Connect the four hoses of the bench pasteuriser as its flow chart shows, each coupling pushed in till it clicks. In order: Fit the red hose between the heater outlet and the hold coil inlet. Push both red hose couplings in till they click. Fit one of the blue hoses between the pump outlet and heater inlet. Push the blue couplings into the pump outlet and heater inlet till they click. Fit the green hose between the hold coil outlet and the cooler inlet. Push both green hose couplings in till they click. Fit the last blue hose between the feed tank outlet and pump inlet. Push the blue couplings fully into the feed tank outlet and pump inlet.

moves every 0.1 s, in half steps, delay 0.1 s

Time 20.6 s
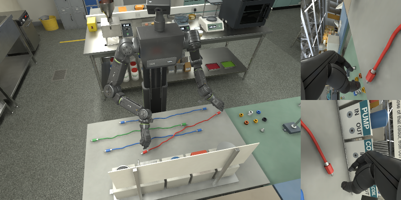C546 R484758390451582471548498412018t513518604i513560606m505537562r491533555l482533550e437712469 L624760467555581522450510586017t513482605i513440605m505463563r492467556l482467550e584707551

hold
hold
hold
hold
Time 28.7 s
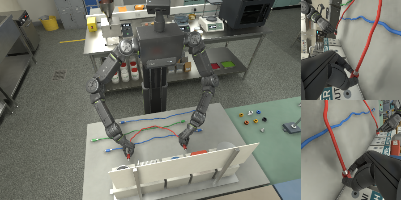C546 R460759375493582443596521518006t516526604i514550605m505538553r491536547l481535543e410686453 L547759391510584446598500518004t513472604i513448605m505462553r491464547l482465543e597704482

R508500473502494499500 L507502475501504502500
R511502451502490499500 L510504454
R516502436502488499500 L515506443500506500500
R516502441t500524490 L513502444
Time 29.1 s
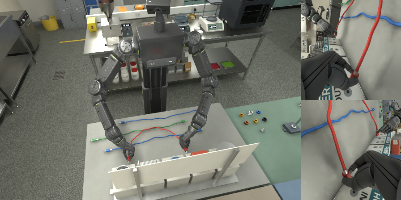C546 R461760368496583444595520522006t516526604i514550605m505538553r491536547l481535543e417688449 L548760385509584447599500516004t513472604i513448605m505462553r491464547l482465543e594702476

R513498451 L510500454
R510498463 L507496466
R507496471 L506496473
R506496478 L506496480
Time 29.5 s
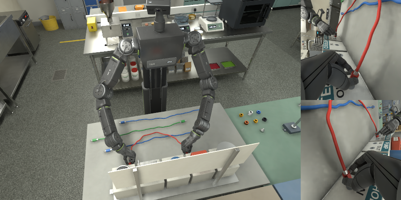C546 R463760361497583444595520525006t515526604i514550605m505538553r491536547l481535543e425689443 L550760378508584447599500515004t513472604i513448605m505462553r491464547l482465543e591700470

R505496481 L505498482
L506500484
hold
Lt500476490
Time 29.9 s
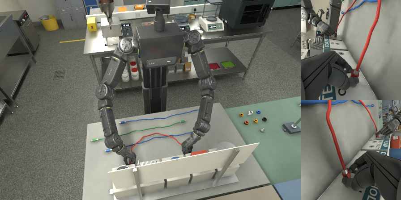C546 R463760359497583444595520525005t516526604i515550605m505538553r491536547l481535543e428689441 L550760376508584447599500515004t515472604i513448605m505462553r491464547l482465543e589699468

hold
hold
L504500494
R500500500498502501500t499512496i501487495 L502500499t499487496i502513495
R496498511496506502500t499500500i500499500 L500500509497496499500t499500500i500501500
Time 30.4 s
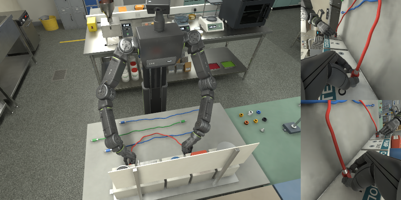C546 R463760359497583444595520524006t516526604i515550605m505538553r491536547l481535543e428689441 L550760376508584447599500515004t515472604i513448605m505462553r491464547l482465543e589699468

R493500525496508500500t500499500i500501500 L497502523497494499500t500501500i500499500
R492504541496510500500t500498500i500501500 L496504535496494500500t500501500i500499500
R491506545496508500500t501498500i500501500 L495502537t501502500i500499500
L496500530i500499500
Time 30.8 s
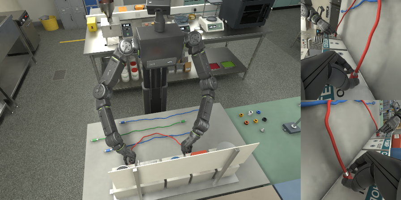C546 R462761363494582442596521519009t516524604i514553606m505538553r491536547l481535543e421689446 L549761380510583445598500518008t514474605i513445606m505462553r491464547l482465543e592701473

R499498518497502499500t500499500i500502500m500500501r500500501l500500501 Lt500502500
Rt498500500i499502499m500499504r500499503 Lt499501500m500499503r500501504l500501503
Rt497500500m500498506l501498504 Lm500501504r500501503
Rm500499506r500498505l501499503 Lt499501500m500502507r501502504l501502503
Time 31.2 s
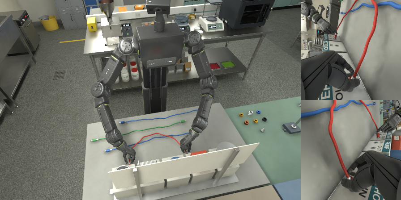C546 R462761365493581442596521518010t515523604i514555605m505537556r491535549l481534545e419689448 L549761381510583445598500518010t514476605i513445606m505462555r491465550l481466545e592702474

Rt498502500i499498500m500500506r500499506l501499505 Lt498497500i500504500m500502507r500501505l501501505
Rt499504500i500497500m500500504 Lt499495500i501506500
R501498502i499496500 L503498501t499495500i500507500m500500503r500500503
R502496495t500504500i500496500 L503498497500498500500t500498499i500503499
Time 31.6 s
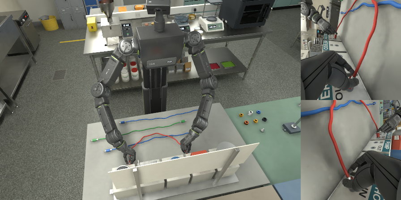C546 R462761365493581442596521518006t513526604i513553605m505536562r491534555l482533549e419689448 L549761381510583445598500518003t513472605i513449606m505464562r491466555l482467550e593702474

R502496490t500503500i500496500 L504496489t500495498i501507498m500499500l500500499
R504496483t500503500i501496500 L505494482t501491497i502510496m500500498r500500498l500500498
R504496479t499500500i500499500 L506494478t501488496i502513495m500500497
R505496476t500504499i501494498m500500499 L508496474r500500497l501500498
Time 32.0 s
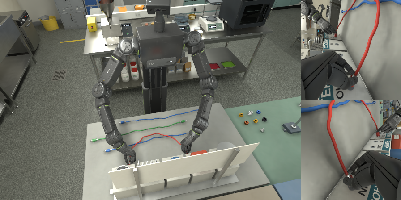C546 R462760363494581442596521518002t514529604i514550606m505536562r491534555l482533550e421689446 L549761380510583446598500518000t515470604i514452605m505463561r492467554l482467549e591701472

R507498471t500509497i501490496m500500497r500500497l500500498 L509498470m500500497l501499498
R505500467t500511496i502488495 L512502467r500500498
R505502467t499511496i501489496m500500497l501500498 L513504466m500500497r500500498l500500498
Rm500500497r500500498l501501498
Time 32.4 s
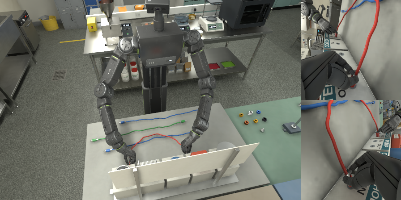C546 R462760362494581442596521519000t516530604i515549605m505537559r491534552l482533548e425690444 L549760378510583445598500518000t515470604i514453604m505463557r492467551l482466546e589700469

R502500471r500500498 Lm500500497r500500498l500500498
hold
Rm500500497r500500498l500500498 Lm500500498r500499498l500499498
hold
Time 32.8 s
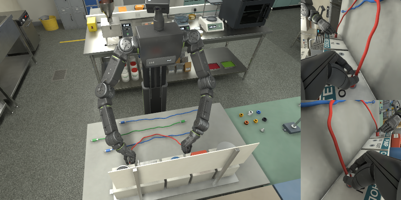C546 R462760361494581442596521519000t515530604i514549605m505537556r491534550l482534546e426690443 L549760378509583446598500518000t516470604i514453604m505463555r492466549l482466544e589700469

Lm500499498
R503504477i501489496m500501498r500501498l500500498
R503504486t498507498i500491497e491494500 L509506485t498491497i501508497r500499499l500499499
R500506500t498506498i500492497l500501499 L504508500t498492498i501507498
R500506509t498505499i500493498r500501499 L502508510t498493498i500506498
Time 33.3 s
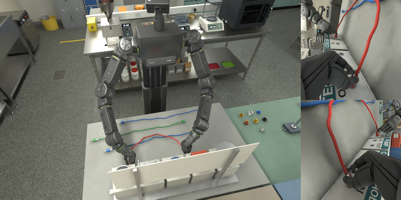C546 R462760361494581442596521519000t515530604i514548605m505538553r492535548l482534543e425689443 L549760378510583445598500518000t516470604i514453605m505462553r492465548l482465543e589700470

R497504514i500494498 L500508515t498494498r499499499
R499504513t500505499i501495499 L500506515i501506498m500500501r499499500l500500501
R499502512m500500501 Lt500495499i501506498
Rr500500501l501500501 L500502511r500500501
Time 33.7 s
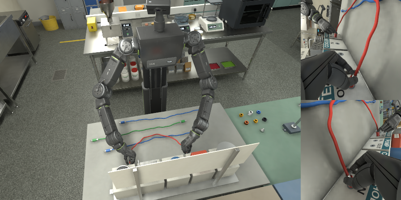C546 R462761362493581442596521518002t513529604i514549605m505538553r492536547l482535543e421689445 L550761379510583445598500519000t513470604i513451605m505462553r491464547l482465543e592701472

Rt502506498 Lt501496499m500500501l501501501
Rt500503499i500496499m500500501 Lr500500501
Rt500504499m500499502r500499501l500499501
R501492508t500503499m500500502l500500501 L500496509t502496499i501505499m500500501r500500501l500500501
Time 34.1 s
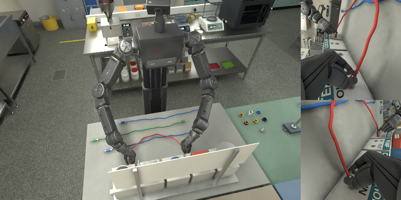C546 R462761363494581442596521518001t512530604i514548605m505537554r492536548l482535544e421689446 L549761379510583445598500519001t512470604i513451605m506462554r491464548l482466544e592701473

R500482511500502500500t501499500i500501500m500500502r500500502l500500502 L499486513500498500500t501501500i500500499m500500502r500500501
R495464519499510498500t501492500i500508500m500500502r500498503l500499503 L500468524500490500500t501508500i499492500m500501505r500502505l500501504
R486440539497522497500t500489501i499511500m500498504r500499505 L501442543498476501500t500511500i499489500m500501507r500501504
R477430552497534497500i499510500m500498504 L506432559496462502500t500510501l500501502
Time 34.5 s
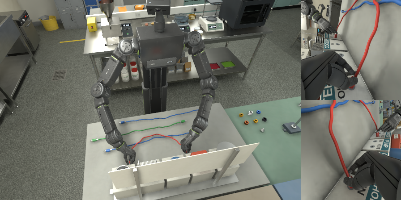C546 R461758364492581442597521515007t513526604i513553605m505537557r492534551l482534547e415686448 L549758382512583445598500522006t512474604i513447605m506463558r492466552l482466547e595702476

R470444552496546495500t500495500i499505500m500499503r500501503l500500501 L515444565495448502500r500500502l500500501e502544589
R465466544494556492500m500500502r500500502l500500501 L527466562494438501500l500500501
R460484537493562490500m500501501l500500501 L537484560494432501500
R454492533493562490500m500501501l501499502 L546492561494430501500r500500501l501500501
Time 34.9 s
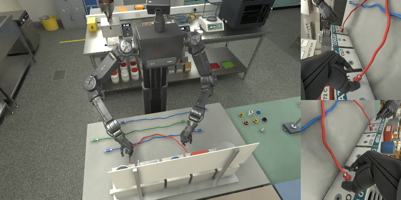C546 R455749372478580444598518489017t513519604i512560606m505535561r492534555l482533548e404682457 L552750392526582449588502548017t512482605i513440605m506463562r492466554l482467549e594710492

R449496533492562492500m500501501 L548496564494430501500
R447498534492564492500 L549500566494430501500
R447500534492564492500 L547506567494430501500l500500501
R447506534492566492500 L547510567494430501500e423524573
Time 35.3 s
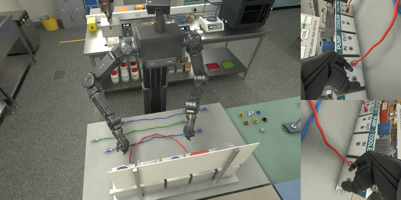C546 R447749378464579451588512454017t513519604i512560606m505536562r492534556l482532550e402686467 L560749402543581460563505578017t512482605i512440605m506463562r492466555l482467549e582717507

R445512533493564494500 L549516566494430501500e443514560
R443520534493566494500 L549522566494430501500e466508548
R441526535493566494500 L549528566496430500500e480504535
R442530536493566494500 L547532567496430500500e489502525
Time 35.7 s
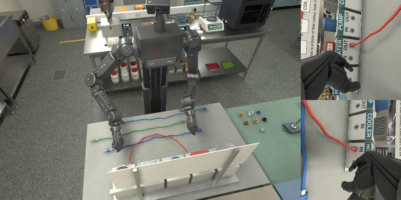C546 R437751383451580464566507425017t513519604i512560605m505536562r492534556l482532550e404694477 L568751413555580477528508596017t512482605i512440605m506463562r492466555l482467550e575719516

R444534536493564494500 L547534567494432501500e483500521
R447534534494560496500 L544534561494436501500e471502519
R457530527494550496500 L538530551496446502500
R468524523497538497500 L528524538498460501500
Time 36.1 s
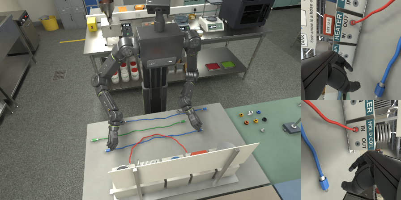C546 R427757389444581480536501407017t513519604i512560606m505536562r492534556l482532550e410701485 L576757424560580496490512599017t512482605i512440605m506463562r492466555l482467550e572719520

L515514524500476500500
R494506507500510500500
hold
hold
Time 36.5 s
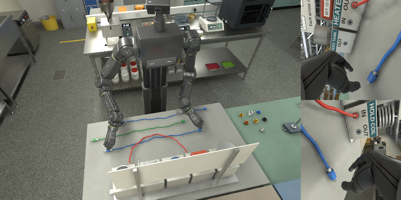C546 R424759391443581486524500403017t513519604i512560606m505536562r492534556l482532550e412703486 L578759428559580504477512597017t512482605i512440605m506463562r492466555l482467550e569719520

hold
R503528503 L503530501512504503500
R503556503 L503558501524506505500
R505572502 L502572499524506505500
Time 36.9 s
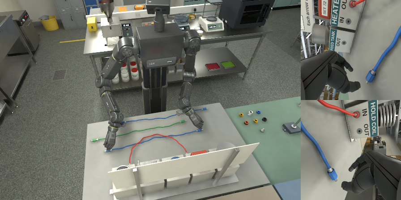C546 R424763391443581486524500403017t513519604i512560605m505536562r492534556l482532550e414705486 L578763428559581508478506597017t512482605i512440605m506463562r492466555l482467550e569719519

R503564503 L500566500
R503542503 L501542502
hold
hold
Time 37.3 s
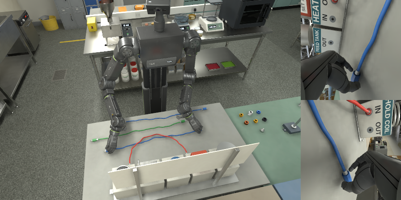C546 R424771391443581486524500403017t513519604i512560605m505536562r492534556l482532550e418707485 L578771428558581512479500598017t512482605i512440605m506463562r492466555l482467550e569720516

hold
L501500502
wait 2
Rt500502500i500496500 L501500502t500496499i500502500
Rt500505500i500494500 Lt500493499i500504500
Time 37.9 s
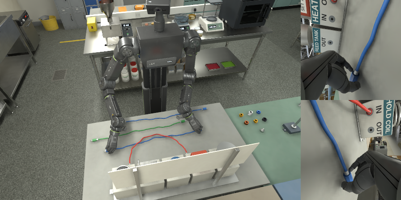C546 R424772391443581486524500403017t513519604i512560606m505536562r492534556l482532550e419707485 L578772428558581512479500598016t512481605i513441605m506463562r492466555l482467550e569720516

Ri500494500 Lt500494500i500504500
Rt500504500i501494500 Li500504500
Rt500504500i501494500 Lt500497500i500504500
Ri501494500 Lt500496500i500504500
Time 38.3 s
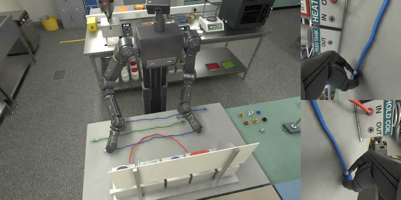C546 R424772392443581486524500403008t513524604i513552606m505536562r492534556l482532550e419707485 L578772428558581512479500598008t512475605i513445605m506463562r492466555l482467550e569720516

Rt500499500i500498499 Lt500495500i500504500
Rt500508497i501489496m500500499r500500499 Lt501497499i501504499
Rt502519494i503481492m500500497r500500497l500500498 Lt501488496i502513496m500500499r500500499l500500498
Rt503526490i505477489 Lt503479491i504521491m500500497r500500497
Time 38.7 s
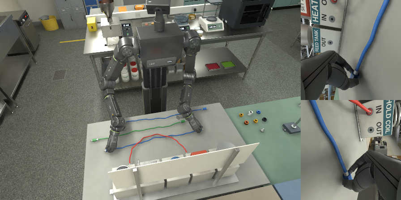C546 R424772392443581486524500403006t513524604i513550605m505537561r492534555l482532549e419707485 L578772428558581512479500598005t513473604i513447605m506463562r492466555l482467550e569720516

Rm500500497l501500498 Lt503476490i504523490l501500498
Ri505477489m500500497r500500498l501500498 Lt503476490i504524489m500500497l501499498
Rr500500498 Lm500500497r500500498
Rm500500497r500500498l500500498 Lr500500498l500500498
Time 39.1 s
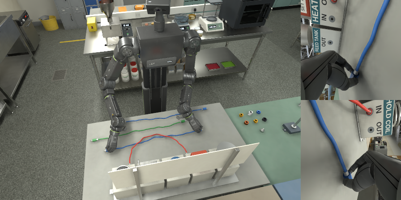C546 R424772392443581486524500403005t513525604i513549605m506537557r492533552l483533547e419707485 L578772428558581512479500598004t512472604i513448605m506463558r492466552l482466547e569720516

Lm500500497r500500498l500500498
Rm500500498r500500498l500500498
Rm500500498r500500498 Lm500500498r500500498l500500498
R503488501501494497500 L503488501499504503500m500500498r500499498
R505466502502484495500 L503470501499514507500
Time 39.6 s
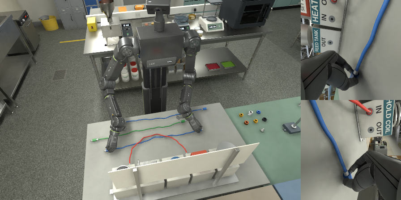C546 R424771391443581486524500403005t513526604i513550605m506537554r492533549l483533544e418707485 L578771428558581512480500598004t512472604i513448605m506463554r492466549l482466544e569720517

R515436504505470487500m500501499r500501499l500501499 L504442500499528513500
R527404508506456480500 L508414499498542520500m500499499r500499499l500499499
R546394510513444479500 L509402496500552524500e601476526
R564404511519438483500 L511408491501558523500
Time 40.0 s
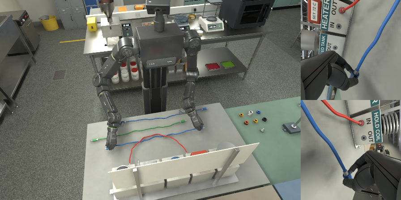C546 R428759392454586478544500410006t513526604i513550605m506538553r492534548l482533543e405696485 L579760427551586501500499600004t512472604i513448605m506462553r492464548l482465543e579718522

R581422515524436490500r499501499l500501500 L510424489505562522500
R594434516527436492500 L511438486508564518500
R605440515528434494500 L512446484510564518500
R611444515529434496500 L514452483510564518500
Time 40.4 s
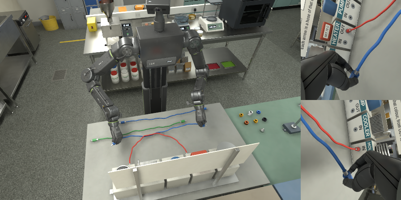C546 R443747393467591476574509433006t513526604i513550605m506538553r491535548l482534543e396682475 L580749424539591488535497594004t512472604i513448605m506462553r492464548l482465543e598711520

R617450512526434495500 L513454479510562518500
R626454508522436495500 L509458476510562518500
R637464503514438492500 L501460471507562516500
R648474499504442489500 L490464463506564513500
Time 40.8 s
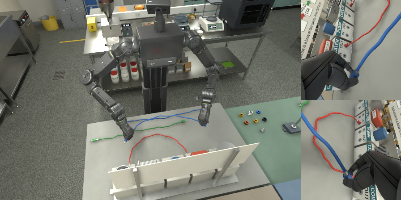C546 R463740395477595478593514465006t513526604i513550605m506538553r491535548l482534543e401682464 L581742420525595482566497575004t512472604i513448605m506462553r492464548l482465543e614700513

R657484495496448486500 L468472453501564506500
R658492492491452484500 L444482437496564502500
R657502490488454483500 L426498430490562498500
R651514486486452482500 L421516425487560495500
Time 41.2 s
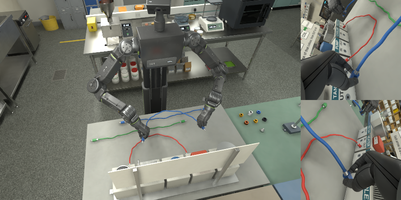C546 R490739393492595470600506493006t513526604i513550605m506538553r491535548l482534543e414691454 L573739410515595474588499547004t512472604i513448605m506462553r492464548l482465543e615697499

R634542481478458485500 L432546429479552492500
R604582474467466488500 L450584437469540489500
R572604471462476493500 L471602449463526490500
R543602474464484494500 L487598464466516491500
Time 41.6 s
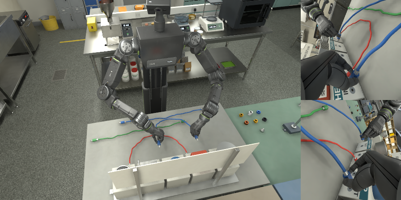C546 R510749388507590456599500514006t513526604i513550605m506538553r491535548l482534543e429698450 L563750398510590457597500523004t512472604i513448605m506462553r492464548l482465543e607701489

R522576481474490496500 L495572478473510494500
R508544492484496498500 L498542490
hold
hold
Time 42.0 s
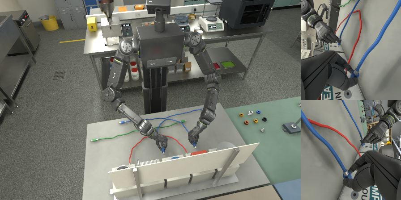C546 R513759385510584447598500519006t513526604i513550605m506538553r491535548l482534543e434701451 L563759395510584447598499518004t512472604i513448605m506462553r492464548l482465543e603703489

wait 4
R498500501
hold
hold
hold
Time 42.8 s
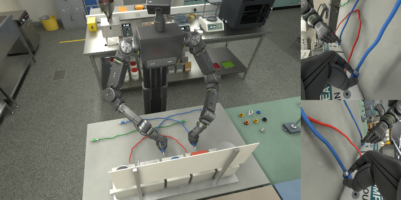C546 R512759385510584446598500518006t513526604i513550605m506538553r491535548l482534543e434701451 L563759395511584447598499518004t512472604i513448605m506462553r492464548l482465543e603703489

R501500488 L501500488
R504500474 L506502473502502499500
R510502452502502499500 L510502452
R513504440502504499500 L513504440502504499500
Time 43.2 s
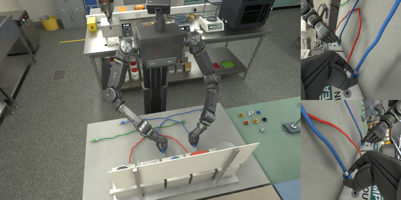C546 R513760381510584446598500518006t513526604i513550605m506538553r491535548l482534543e436701449 L564760391510584447598499518004t512472604i513448605m506462553r492464548l482465543e601703485

R513502440 L513502440
R511500449 L511500449
R507498462 L507498462500500500500
R505496472 L505498472
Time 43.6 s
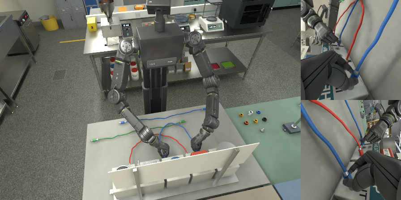C546 R515761372509584447599500517006t513526604i513550605m506538553r491535548l482534543e444699444 L566761381509585447599499516004t512472604i513448605m506462553r492464548l482465543e597701476

R506496478 L503496477
R503498481 L505498481
R502500484
hold
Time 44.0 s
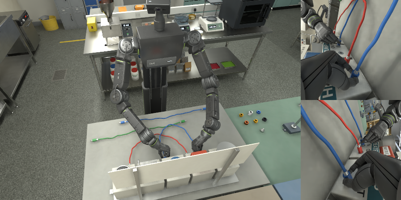C546 R516760369510584447599500517006t513526604i513550605m506538553r491535548l482534543e448698442 L566760379509585448599499516004t514472604i513448605m506462553r492464548l482465543e594700472

hold
hold
R497500503498500501500t501519493i503482493r500501499l500501499 L500500504497498499500t500482493i503518493
R494500516496498500500t500507498i501494498l500501500 L498500516496496500500t500494498i501506498
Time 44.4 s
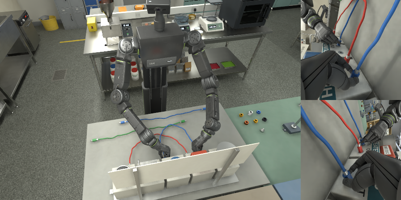C546 R516760369509584447599500517006t514526604i513550605m506538553r491535548l482535543e448698442 L566760379509585447599499516004t514472604i513448605m506462553r492464548l482465543e594700473

R491502530t500499500i500501500r500499500l500499500 L494502531496496500500t500501500i500499500
R489504540496498500500t501498500r500499501l500499501 L492502541496496500500t501501500i500499500
R493500538497498499500t502498500i500501499 L493500538t502501500i500499500
Rt501498500 L493496525t501501500
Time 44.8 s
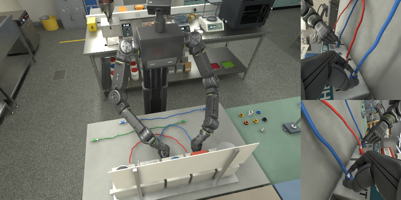C546 R515761373510583445598500518009t513524604i513552605m506538553r491534548l481534544e442700445 L565761383511583446598499518007t514474604i513446605m506462553r492464548l482465543e598702479

Rt500499500i500503500m500500502r500500501l501500501 Lt500502500m500500502r500500501l500500501
R498500501m500498503r500499502l501499502 Lt499502500m500501505
Rt499501500m500497504r500499505l501499505 Lm500502504r500502505l501502504
Rm500498504l500499504 Lt499501500m500502504r500501504l500501503
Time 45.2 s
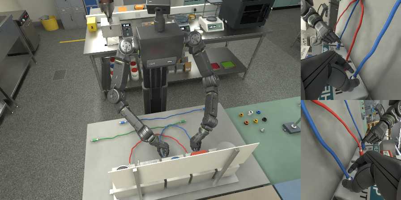C546 R514761375511583445598500518010t513523604i513554605m506536556r492534551l482533546e442700446 L565761384511583445598499518009t514476604i513445605m506463557r492465549l482466545e598702480

R499498503t499504500i500496500m499501506r500500505l500499504 Lt499496500i500504500m499500506r500501506l501501505
R499498503t500504500l500500502 L501498502
R501498497t500504500i500496500 L502498499t499496500i500505500
R501496493t500503500i500496500 L501496493t500496500i501504500l500500501
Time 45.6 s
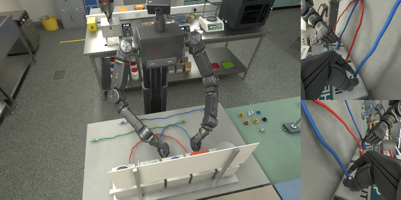C546 R514761374511583445598500518005t513527604i513551605m505537562r492534555l482533550e442700446 L565761384511583445598499518003t513472604i513449605m505464562r492466555l482467549e598702479

R503496486t500503500 L503496486t500498499i500503499
R503496481t500503500 L505496481t500493498i501507498m500500498r500500499l500500499
R504496479t500503499i501496498 L506496478t501489496i502511496m500500497r500500497l500500498
R503496472t500508498i502491497m500500498r500500498l500500498 L508496473t500488496i502512496
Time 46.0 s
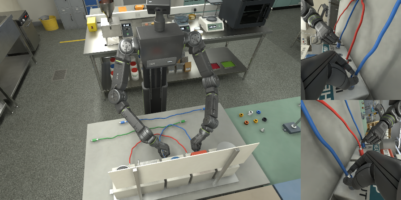C546 R515761373511583445598500519002t514528604i514549605m505537562r492534556l482533550e444700444 L565761382511583446598499518000t514470604i514452605m505463561r492466554l482467549e596702477

R504498470t500512495i502488495m500500497l501500498 L508498468t499488496m500500497l501500498
R503502468t498512496i501489496r500500497 L509502466r500500498l501499498
R502502471t498512496i501489496m500500497l501501498 L510504467t499488496m500500497r500500498
Rt499511496i501488495r500500498
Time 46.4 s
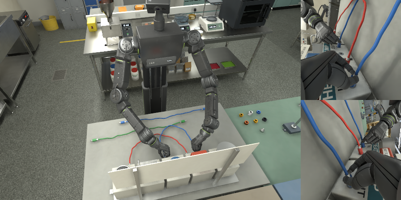C546 R515760371511583445598500519000t515530604i515548605m505537559r492534553l482533548e447699443 L565760381510583446598499518000t516470604i515452605m505463558r492466551l483466546e594701474

Lm500500497r500500498l500500498
R501504478m500500497r500500498l500500498
hold
Lm500500498r500499498l500500498
Rt498510497i500489496m501500498r500500498l500500498 L507504477t498489497i500510496
